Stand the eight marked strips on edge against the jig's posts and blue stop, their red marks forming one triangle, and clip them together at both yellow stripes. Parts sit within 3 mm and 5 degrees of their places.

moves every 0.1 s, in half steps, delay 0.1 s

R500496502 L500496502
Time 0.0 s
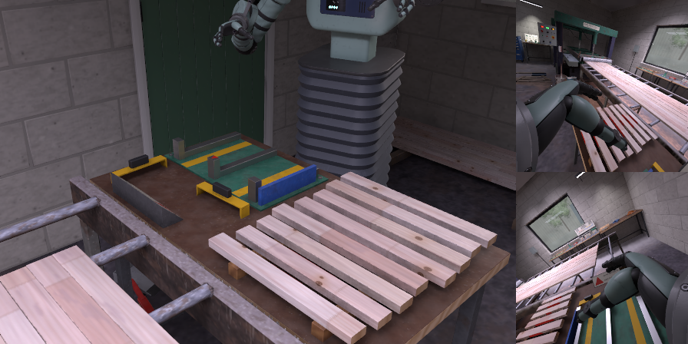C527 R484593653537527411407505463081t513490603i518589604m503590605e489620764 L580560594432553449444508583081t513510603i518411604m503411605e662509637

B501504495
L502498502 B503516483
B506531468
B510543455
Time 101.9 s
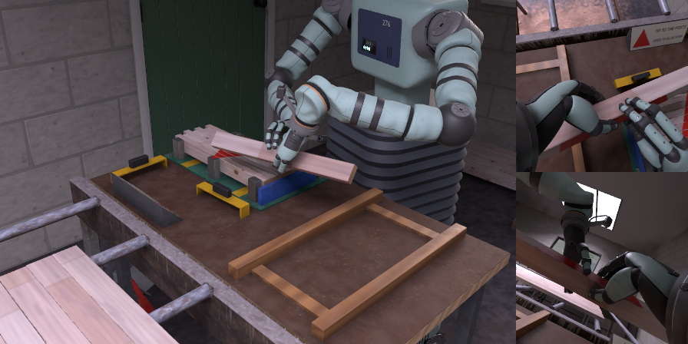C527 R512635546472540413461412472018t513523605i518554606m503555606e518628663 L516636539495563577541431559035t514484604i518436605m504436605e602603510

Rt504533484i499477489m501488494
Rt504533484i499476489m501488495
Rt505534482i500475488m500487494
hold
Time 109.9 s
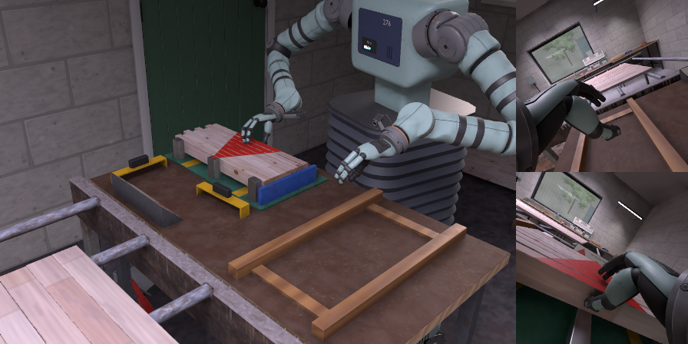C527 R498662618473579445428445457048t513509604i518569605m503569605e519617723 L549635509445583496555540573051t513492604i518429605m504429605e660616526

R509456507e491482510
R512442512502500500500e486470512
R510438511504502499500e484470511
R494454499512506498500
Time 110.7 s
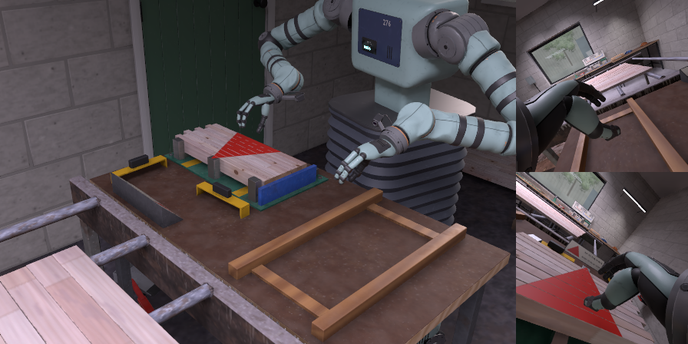C527 R493649616472590467421459454047t513509604i518569605m503569605e511612717 L549635509445583496555540573051t513492604i518429605m504429605e660616526

R464494478532516495500e468504430
R462494476533516492500e469500426
R461494474533516492500e475502421
R461492474533516492500e481502420
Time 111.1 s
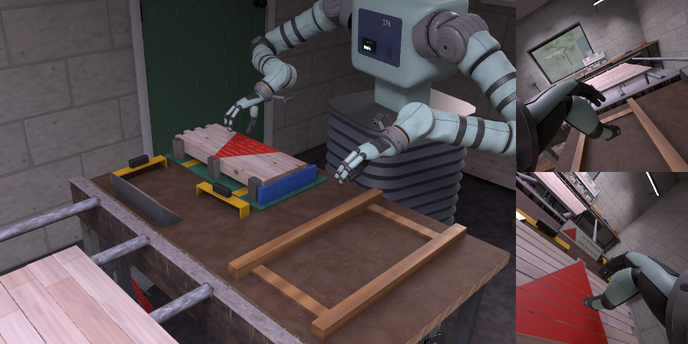C527 R485649612474596490415472456047t513509604i518569605m503569605e504613701 L549635509445583496555540573051t513492604i518429605m504429605e660616526

R464492476532516495500e485500421
R473492482526512496500
R480494489518508497500
R489494496508504499500
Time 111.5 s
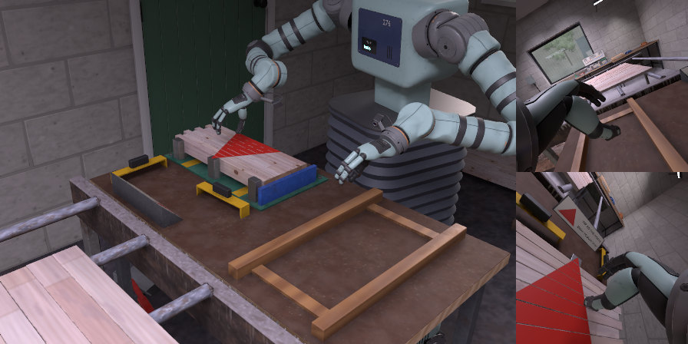C527 R479648608478597512410485459047t513509604i518569605m503569605e502613688 L549635509445583496555540573051t513492604i518429605m504429605e660616527

R498496500502502500500
L501496504
hold
B500500501
B500497508
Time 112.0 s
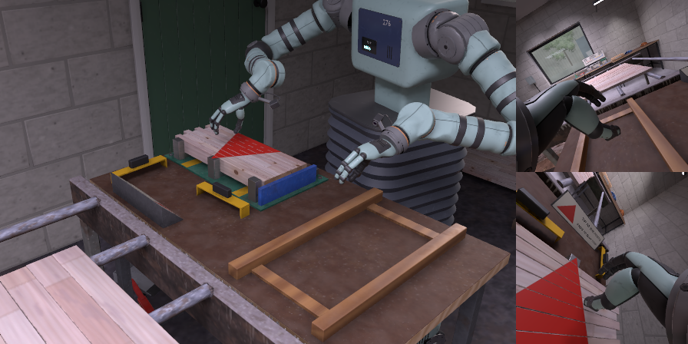C527 R478648608478597513410485460047t513509604i518569605m503569605e502613686 L549635509445583496555540573051t513492604i518429605m504429605e660616527

B501492520
R501498506 B501487535
B501483548
B502479558
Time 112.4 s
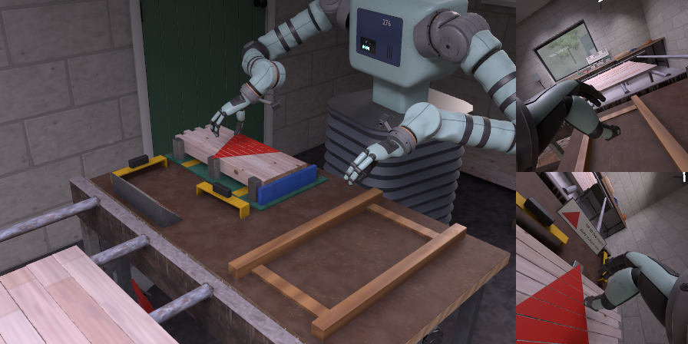C527 R479648600477597511414485451047t513509604i518569605m503569605e495613681 L559635508446583491548540578051t513492604i518429605m504429605e668617537

B503476566
B503475570
B503474571
B503475569
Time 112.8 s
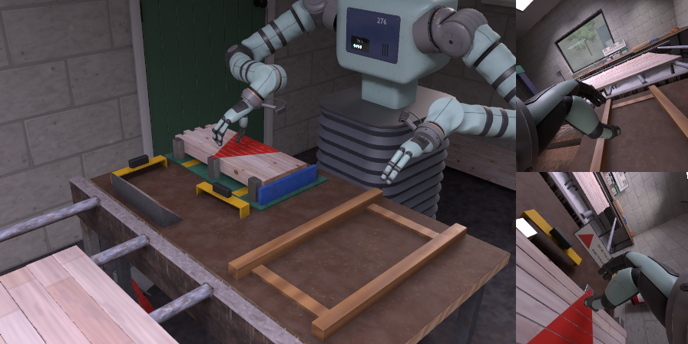C527 R482648585476597507424485436047t513509604i518569605m503569605e481613665 L578635510448583481533540586051t513492604i518429605m504429605e681616561

B502477564
B502480556
B501484544
B501489531
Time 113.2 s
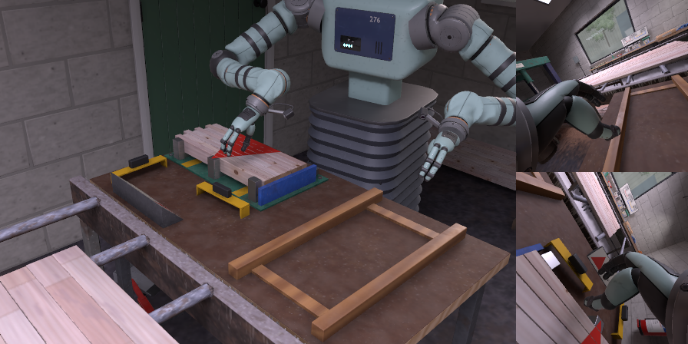C527 R488648571475597501438485423047t513509604i518569605m503569605e473613651 L597634516453583471515540590051t513492604i518429605m504429605e688616583

B501494517
hold
hold
hold
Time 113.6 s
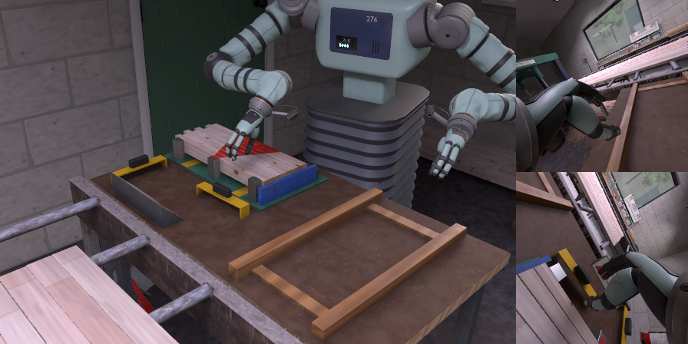C527 R490648568475597501441485421047t513509604i518569605m503569605e472613648 L600635516454583470512540591051t513492604i518429605m504429605e688616587

hold
hold
hold
hold
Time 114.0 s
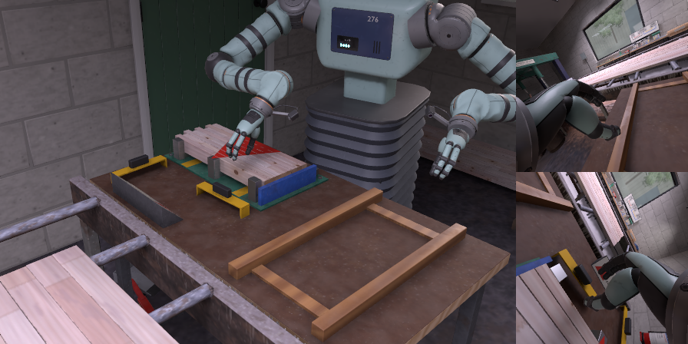C527 R490648568475597501441485421047t513509604i518569605m503569605e472613648 L600635517454583470513540591051t513492604i518429605m504429605e688616587

hold
R492500491506502501500
R484504478513506504500t500505500i500497500m501498500
R476512465517510507500t500501500i500499500m501499500
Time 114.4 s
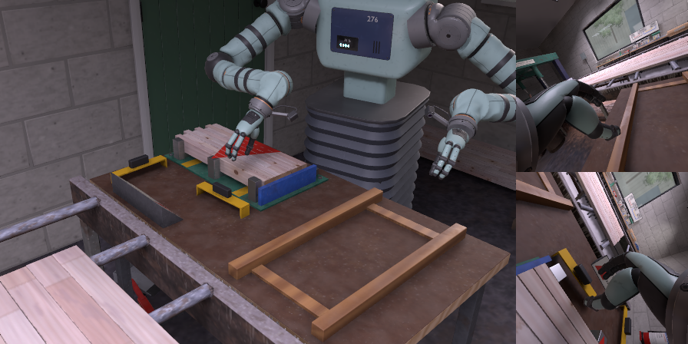C527 R488648567474596504440487421047t513510604i518569605m503569605e473612645 L600635517454583470513540591051t513492604i518429605m504429605e688616587

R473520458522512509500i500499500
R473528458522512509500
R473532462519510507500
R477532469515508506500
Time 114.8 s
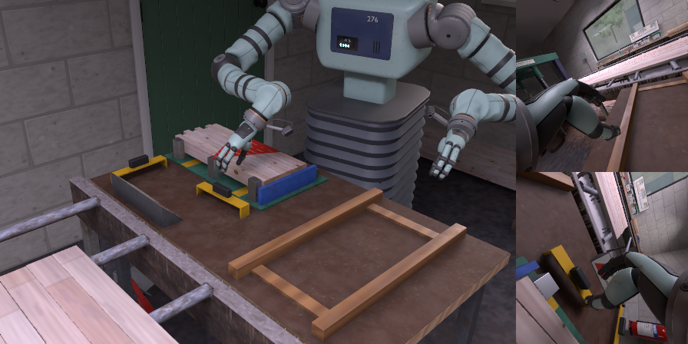C527 R482654558470593522433496425044t513511604i518568605m504568605e481610633 L600635516454583470513540591051t513492604i518429605m504429605e688616587

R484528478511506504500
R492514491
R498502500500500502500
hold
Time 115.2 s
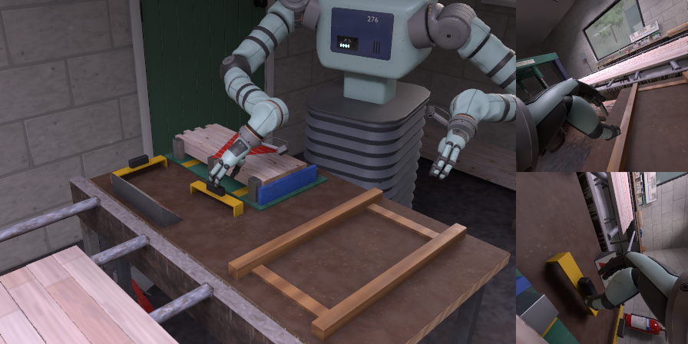C527 R480659554468590530431500428044t513511604i518568605m504568605e485610628 L600635516454583470513540591051t513492604i518429605m504429605e688616587

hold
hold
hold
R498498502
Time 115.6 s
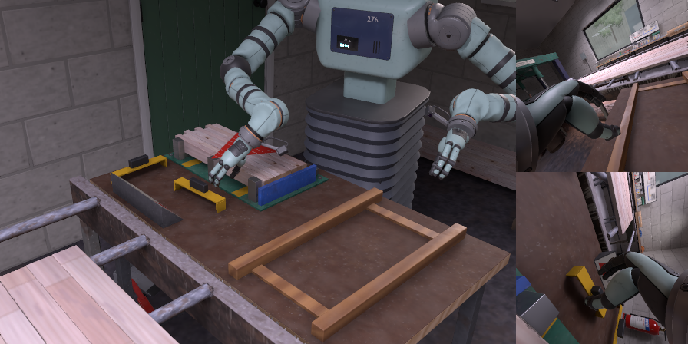C527 R480659554468590530431500428044t513511604i518568605m504568605e485610628 L600635517454583470513540591051t513492604i518429605m504429605e688616587

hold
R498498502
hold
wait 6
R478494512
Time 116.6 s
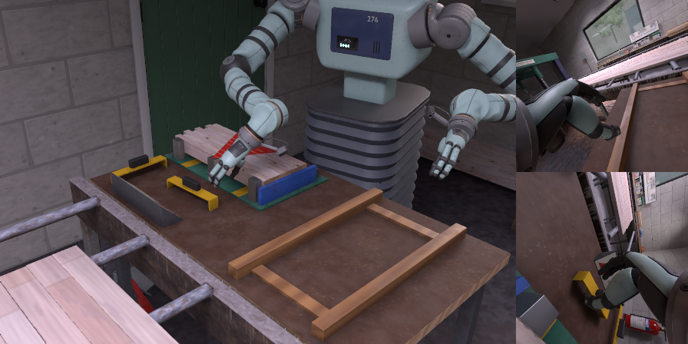C527 R479659554468590530431500428044t513511604i518568605m504568605e485610628 L600635517454583470513540591051t513492604i518429605m504429605e688616587

R453492522500498500500e467488524
R432494532e455482536
R421496537500498500500
R429498534500498500500
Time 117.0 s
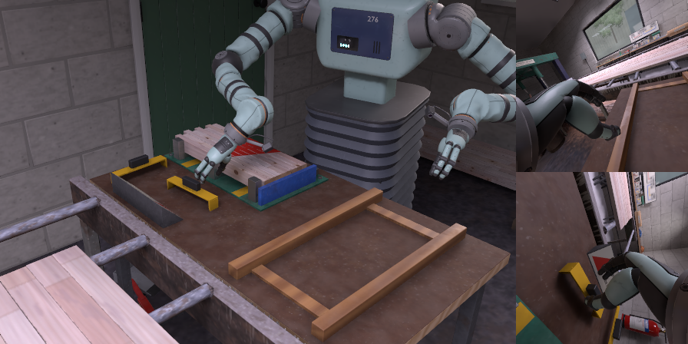C527 R466659560468590530432500427044t513511604i518568605m504568605e476607636 L600635517454583470513540591051t513492604i518429605m504429605e688616587

R449500525500498500500
R474500514
R493498505
hold
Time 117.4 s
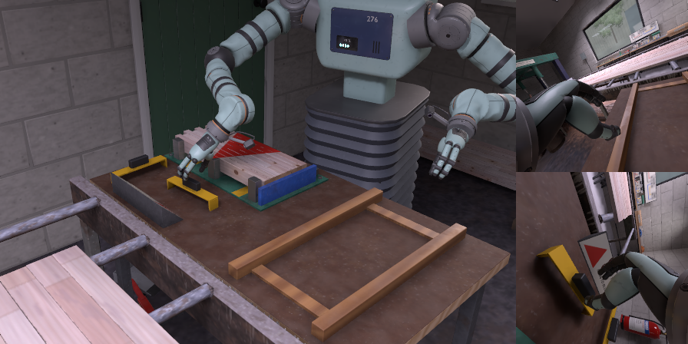C527 R459659563467590530432500426044t513511604i518568605m504568605e473606640 L600635517454583470513540591051t513492604i518429605m504429605e688616587

hold
R495510505t500503500i500497500m500497500
R491524508t500508500i500492500m500492500
R491528510t500512500i500488500m500488500
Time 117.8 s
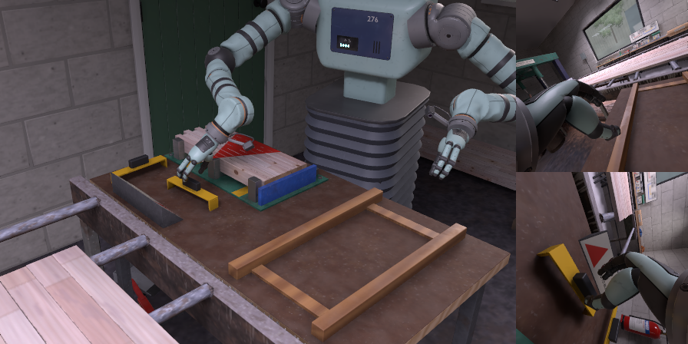C527 R458662563467590530432500426039t513513604i518565606m504565605e473607640 L600635517454583470513540591051t513492604i518429605m504429605e688616587

R493524509t500511500i500487500m500488500
R495520507t500511500i500488500m500488500
R497516505t500509500i500494500m500495500
R498508502t500503500i500496500m500496500
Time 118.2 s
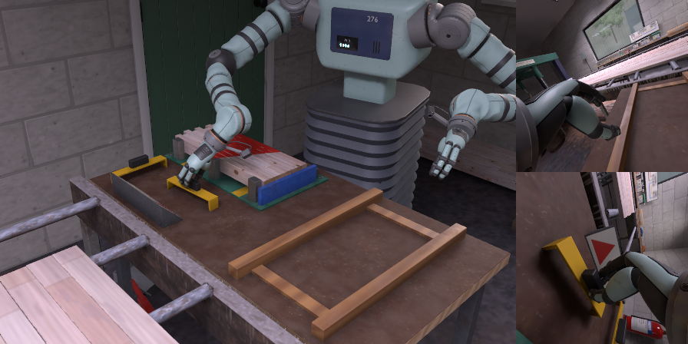C527 R456667564467590530432500426014t513525605i518552606m504552606e474609641 L600635517454583470513540591051t513492604i518429605m504429605e688616587

Rt500505498i500494498m500497499
Rt502520492i499485494m500492497
Rt504531484i499478489m500489494
Rt504531485
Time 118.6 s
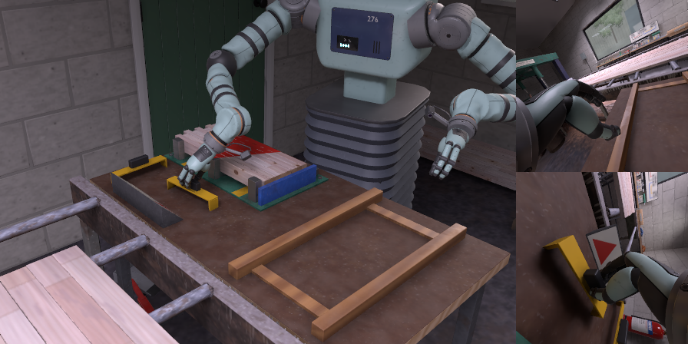C527 R456668564467590530432500426010t513527604i517549605m504550605e474609641 L600635517454583470513540591051t513492604i518429605m504429605e688616587

Rt504531484i499478490m500489495
Rt503525489i500483492m500491496
Rt502521491i500485494m500493497
R500494502t502522491m501492497
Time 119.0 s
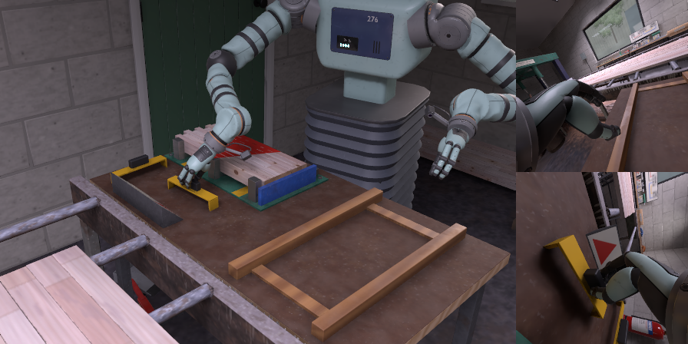C527 R456668565467590530432500426010t513527604i519549605m503550605e474609641 L600635517454583470513540591051t513492604i518429605m504429605e688616587

R500478502t502522491
R498456502t502521492i498486494m501493497
R500436502t502520493i498486495e482472503
R503422504500498500500t502518493i498487495
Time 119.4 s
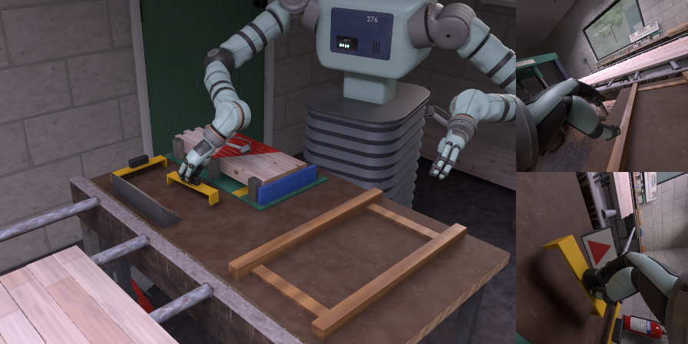C527 R457660564467590529433500426011t513527604i518550605m504550605e471606641 L600635516454583470513540591051t513492604i518429605m504429605e688616587

R509416507500494500500i499488495m500494497
R518420509500488500500t501517494i499488495
R529446515500476500500
R538472520500468500500t501519493i499487495m500493497
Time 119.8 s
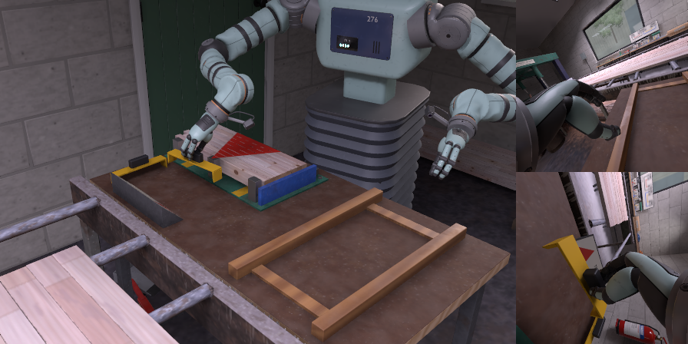C527 R460645566464590525441499419011t514526604i518550605m504550605e467601645 L600635516454583470513540591051t513492604i518429605m504429605e688616587

R544488521502466500500t501520492i499486494
R544494521502464500500
R544498521500464498500t502521492
R544498523500464498500i498486494e487492529
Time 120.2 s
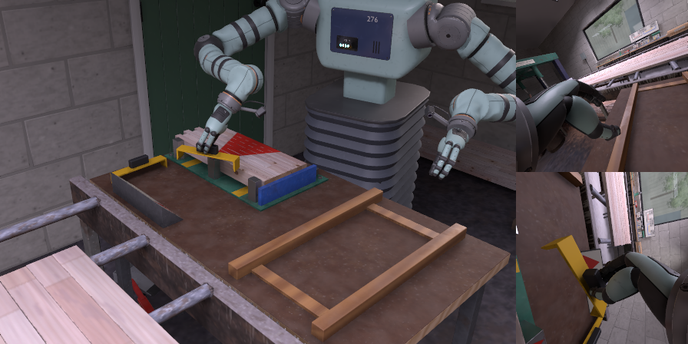C527 R470644570459590515465500406011t513526604i519549605m504550605e463600652 L600635517454583470513540591051t513492604i518429605m504429605e688616587

R544496523500464500500e486490527
R544496521500464500500e490492524
R544498521500466500500e492494524
R542498521500466500500
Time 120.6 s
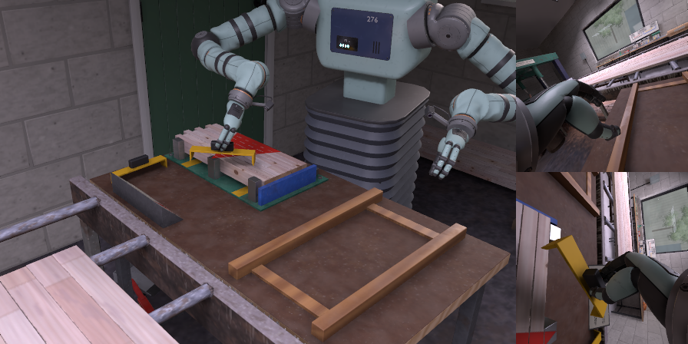C527 R479644574456590503491499400011t513526604i519549605m504550605e461599658 L600635517454583470513540591051t513492604i518429605m504429605e688616587

R544496523502464498500
R544496521502464498500
R542498521500464500500
R542498521500464500500
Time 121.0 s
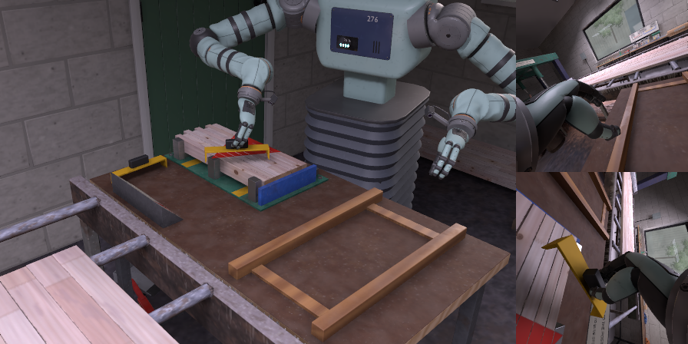C527 R490644578457590490522500403011t513526604i519549605m504550605e459597663 L600635517454583470513540591051t513492604i518429605m504429605e688616587

R542500521500464500500
R544504521500464498500
R542506521500466498500
R542508521500466500500
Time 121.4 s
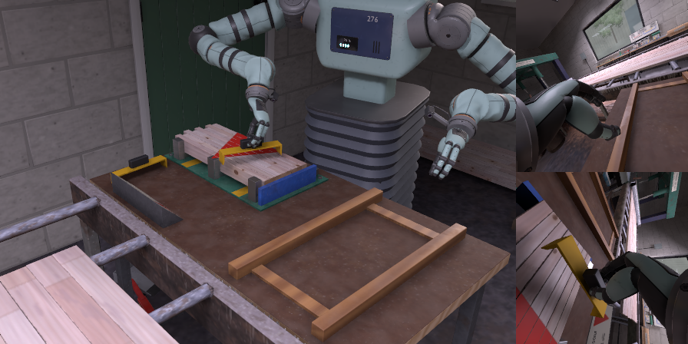C527 R499646582461590480545500410011t513526604i519549605m504550605e458596667 L600635517454583470513540591051t513492604i518429605m504429605e688616587

R542508519500464500500
R538506520502466500500
R529504515502474500500
R520502511500484500500
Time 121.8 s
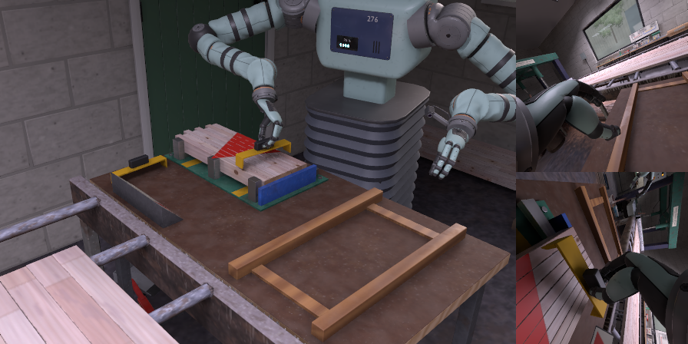C527 R507648585466590472565500424011t513526604i519549605m504550605e458595668 L600635517454583470513540591051t513492604i518429605m504429605e688616587

R511500506500492498500
hold
hold
hold
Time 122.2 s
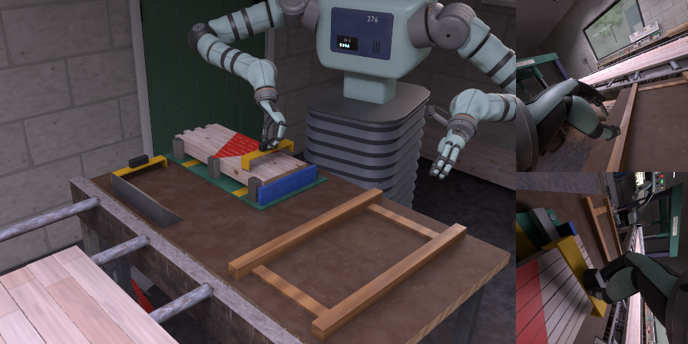C527 R508648585468590470568500426011t513526604i519549605m504550605e458595669 L600635517454583470513540591051t513492604i518429605m504429605e688616587

R499502504496500499500
R499508504491500497500
R499512504
R499516504498500498500
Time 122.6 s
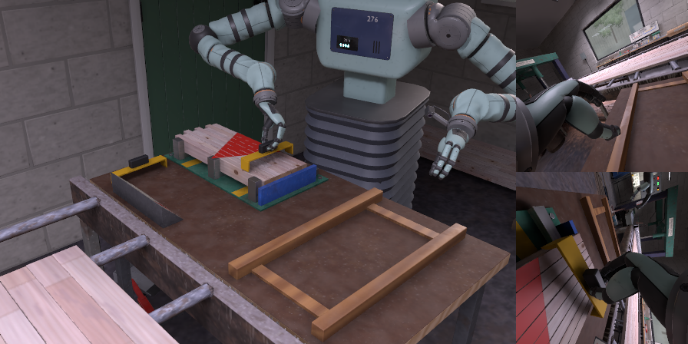C527 R508651586469589467568496426011t513526604i519549605m504550605e458598671 L600635517454583470513540591051t513492604i518429605m504429605e688616587

R500518502
R502518502
R500518502
R500518502
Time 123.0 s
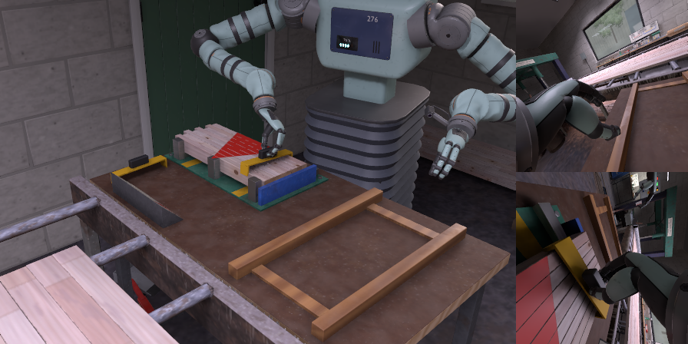C527 R508656585469589467568496426011t513526604i519549605m504550605e459601672 L600635517454583470513540591051t513492604i518429605m504429605e688616587

R501518504
R503514504
R503510504
R501508504
